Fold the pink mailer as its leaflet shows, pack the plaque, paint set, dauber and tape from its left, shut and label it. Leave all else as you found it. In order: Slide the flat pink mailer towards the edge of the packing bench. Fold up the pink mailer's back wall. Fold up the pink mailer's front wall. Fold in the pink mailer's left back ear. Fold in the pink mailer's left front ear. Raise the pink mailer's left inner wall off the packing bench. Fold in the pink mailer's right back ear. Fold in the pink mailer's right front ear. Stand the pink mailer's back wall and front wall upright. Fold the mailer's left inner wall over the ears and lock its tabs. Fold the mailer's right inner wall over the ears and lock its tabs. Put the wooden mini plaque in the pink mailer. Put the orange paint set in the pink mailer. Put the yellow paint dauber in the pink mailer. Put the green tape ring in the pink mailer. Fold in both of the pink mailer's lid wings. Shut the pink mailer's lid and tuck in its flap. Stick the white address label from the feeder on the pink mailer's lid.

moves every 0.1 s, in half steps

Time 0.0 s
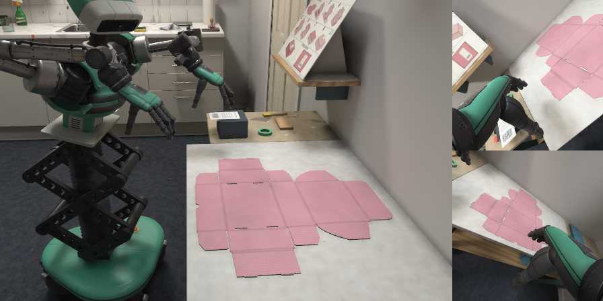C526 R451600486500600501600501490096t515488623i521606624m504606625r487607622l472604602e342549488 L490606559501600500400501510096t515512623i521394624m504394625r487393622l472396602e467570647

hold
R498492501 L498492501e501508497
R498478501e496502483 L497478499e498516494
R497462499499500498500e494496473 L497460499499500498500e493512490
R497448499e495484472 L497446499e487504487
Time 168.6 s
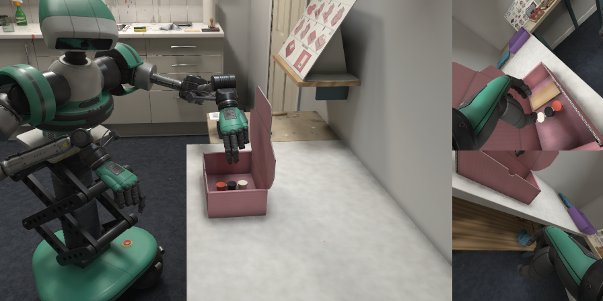C526 R436650473508600496590491458032t515515625i515579625m507544574r490540566l479539559e330623459 L506623498515598488489514599040t515481624i523426625m506426625r490460566l478461559e473607603

Lt500523500i495476500m499529467
Lt500526498i494475497m500525458
Lt500520497i494483496m501513464
Lm501503485
Lm501501494
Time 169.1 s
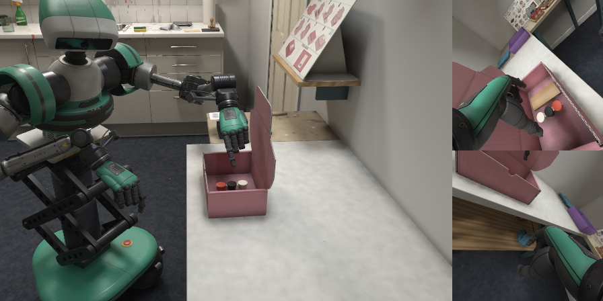C526 R436650473508600496590491458032t515515625i515579625m507544574r490540566l479539559e330623459 L506623498515598488489514599071t515512623i516395624m506457578r490460566l478461559e473607603

Li499499500m500500497
hold
hold
Lm500500499
L498498508t500497501i500503501
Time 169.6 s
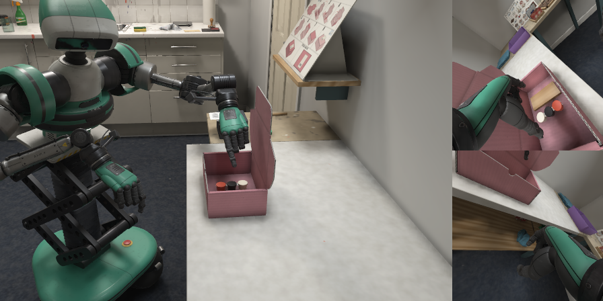C526 R436650473508600496590491458032t515515625i515579625m507544574r490540566l479539559e330623459 L506623498515598488489514599072t515513623i515394624m506457575r490460566l478461559e473607603

L491496544t500492502i500508502
L485494585502500499500t500489501i500511501
L482494609t500489501i500512501
L484494612502498499500t500490498i500512494
L489498612503498498500t500491493i500512487
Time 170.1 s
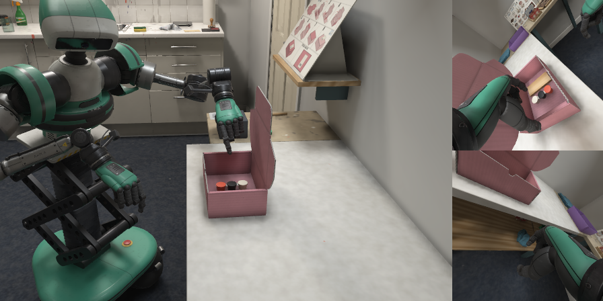C526 R436650473508600496590491458032t515515625i515579625m507544574r490540566l479539559e330623459 L503622518517598489489513598050t515499625i515410625m506457574r490460566l478461559e473611622

L493498611505498497500t500489486i501512483e487496605
L501500613505498497500t501489484i501510488e480488603
L509500613504498495500t501490488i501510494
L516500612506498494500t501488494i501508499
L524502610507498496500t500496498i500501499
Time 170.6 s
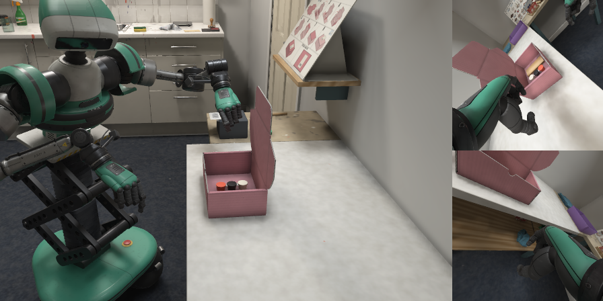C526 R436650473508600496590491458032t515515625i515579625m507544574r490540566l479539559e330623459 L504622546522597492487511599024t516482607i517428608m506457574r490460566l478461559e468609648

L531504607507498496500i500502500
L537506605506498494500t500499500
L543506603507498493500t500497500
L547508601507498493500
L548510600506496494500t500497499i500503499
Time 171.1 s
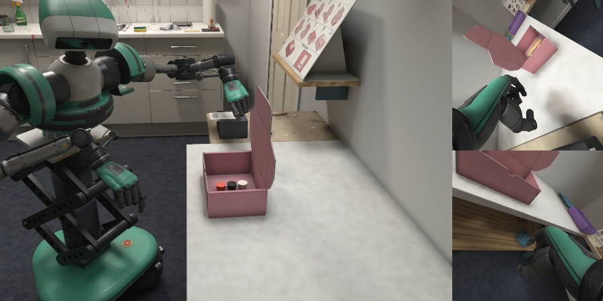C526 R436650473508600496590491458032t515515625i515579625m507544574r490540566l479539559e330623459 L514624573528596497486507599019t516477607i517430608m506457574r490460566l478461559e458602666

L550512599506496494500t501494498i501508497m500500497r500500497l501499498
L551512596506498494500t500500499i500501500m500499500r499500500l501500500
L552516595506498494500t501501501i500498501m500500501r500500501l500500501
L553518597506496494500t500502501
L552520598504496492500
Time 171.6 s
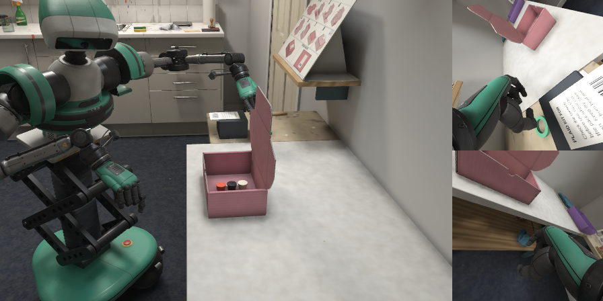C526 R436650473508600496590491458032t515515625i515579625m507544574r490540566l479539559e330623459 L528628598533594502484503599017t517476606i517431608m506456574r490460566l479461560e449595676

L551522596503498493500
L549524597504498495500
L546524597505498497500
L546526597504498495500
L545528598504498495500
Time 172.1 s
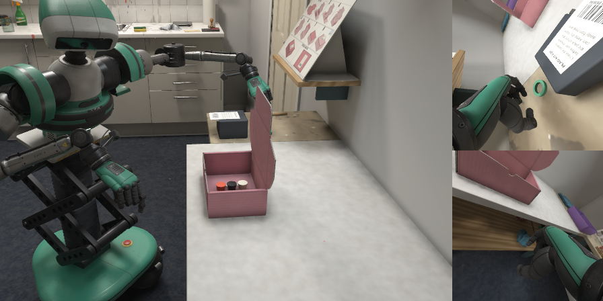C526 R436650473508600496590491458032t515515625i515579625m507544574r490540566l479539559e330623459 L540634623537593505482502598017t517476606i517431608m506457574r490460566l478461560e445591679

L543530599
L542530597503498498500
L542530597503498498500
L543528596
L542526590e532530469
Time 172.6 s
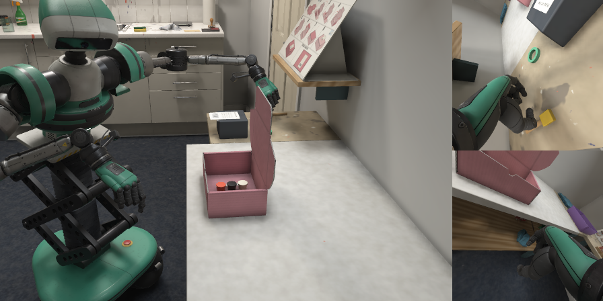C526 R436650473508600496590491458032t515515625i515579625m507544574r490540566l479539559e330623459 L552641648539592507481500598017t517476606i517431608m506457574r490460566l478461560e449597676

L526518557502500499500e525518476
L512504521
L499500503
hold
L500500500
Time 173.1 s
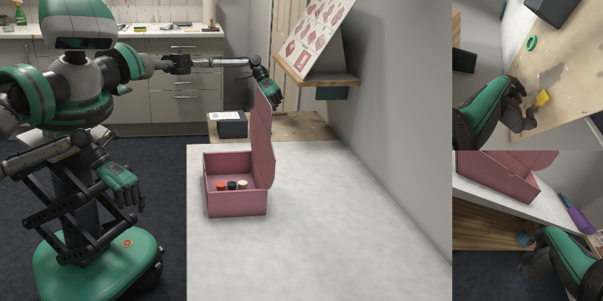C526 R436650473508600496590491458032t515515625i515579625m507544574r490540566l479539559e330623459 L555643655540591508481500598017t517476606i517431608m506457574r490460566l478461560e452599673

L506508506
L511516509500502500500
L513524508
L513530505
L512532504
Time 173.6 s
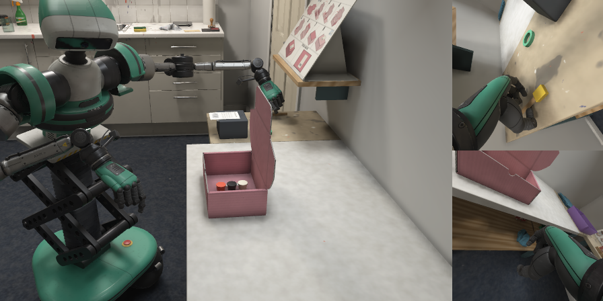C526 R436650473508600496590491458032t515515625i515579625m507544574r490540566l479539559e330623459 L558648657540592507482500598017t517476606i517431608m506457574r490460566l478461560e455602669

L511530502
L507518500
L503508501
Li499499501
Li499498501
Lt501497500i500501501
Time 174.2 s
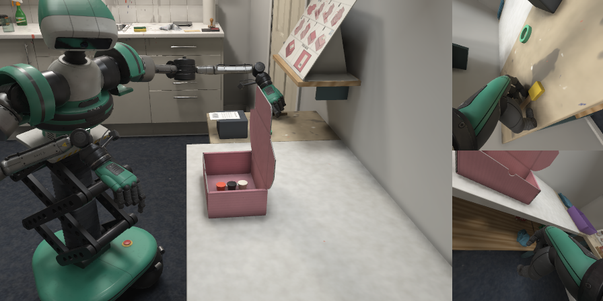C526 R436650473508600496590491458032t515515625i515579625m507544574r490540566l479539559e330623459 L559652657540591507482500598016t517475606i517432607m506457574r490460566l478461560e458604666

Lt500495500i500504501
hold
Lt500497500i500504501
Lt500498500i500504501
Li500504501
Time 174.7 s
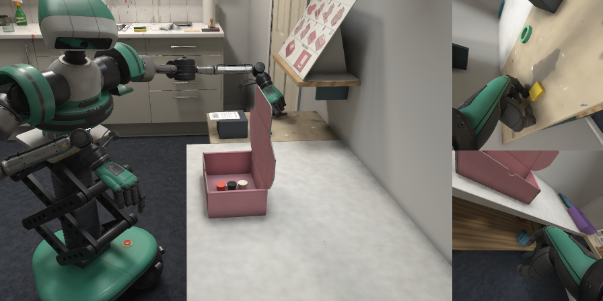C526 R436650473508600496590491458032t515515625i515579625m507544574r490540566l479539559e330623459 L560652657540591507482500598009t517470606i518436607m506457574r490460566l478461560e458604666

Lt500498500i500504501
Lt500497500i500504501
Li500504501
Lt501497500i501504500
Lt501497500i501505500
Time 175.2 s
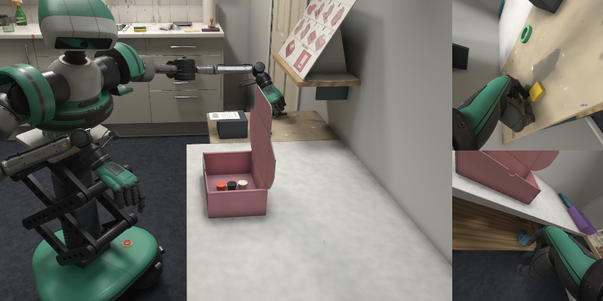C526 R436650473508600496590491458032t515515625i515579625m507544574r490540566l479539559e330623459 L559652657540591507482500598003t517467606i518440607m506457574r490460566l478461560e458604666

hold
Lt500501500i500500501
Lt500500499i500501500m500500499r500500499l501500499
Lt500497498i500503498m500500497r500500497l501500497
Lt501496498
L499504503t501495498i501505498m500500497r500500497
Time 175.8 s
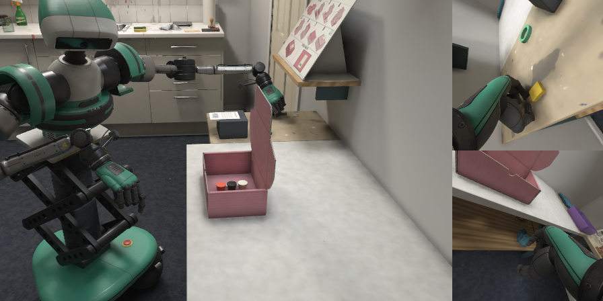C526 R436650473508600496590491458032t515515625i515579625m507544574r490540566l479539559e330623459 L559652657540591507482500598001t518465605i519442606m506457572r490460564l479461557e458604666

L499496503i501504499m500500497r500500497l501500497
L498488501m500500497
L493476500t500497499m500500497r500500497
L486468497t500499500i500502500m500500497r500500497l500500498
L481464496m500500497r499499498l500499499
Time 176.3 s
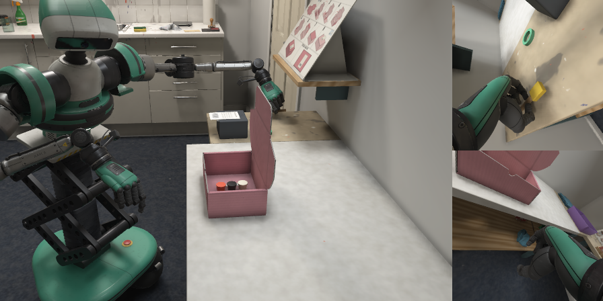C526 R436650473508600496590491458032t515515625i515579625m507544574r490540566l479539559e330623459 L558647657540591508482500598001t518465606i519442608m506456567r491460560l479461554e456602668

L481468496m500499499
L489478498t500498499i500503499r499498500l500499500
Lm500500501l500500501
hold
hold
